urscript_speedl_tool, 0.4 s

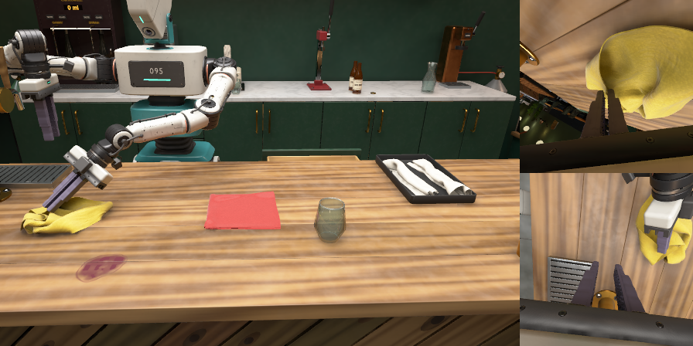R -609 352 1071, 0 100 0, 5 0 -100, 29. L -563 502 909, -65 61 -45, 76 52 -39, 6. Base. Camera 1463, 0 40 91, 100 -1 0

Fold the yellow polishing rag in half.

speedl(in_tool([0.000, 0.000, 0.000, 0.00, 0.00, 0.00]), a=5) # right
rq_move(198) # right
speedl(in_tool([-0.004, -0.007, -0.007, 0.00, 0.00, 0.00]), a=5) # left
rq_move(252) # left
set_base([0.000, 0.000, 0.000])
